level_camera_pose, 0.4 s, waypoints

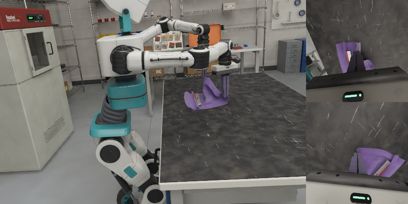R 347 421 1294, 0 100 0, -94 0 -34, 2. L 271 344 1461, 0 100 0, 100 0 -7, 2. Base. Camera 606, -3 31 95, 100 9 0
R587605573500600500406500466002 L568586615500600500600500493002 B500500500

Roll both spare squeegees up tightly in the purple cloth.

R577594566500600500401500488000 L568586615500600500600500493000
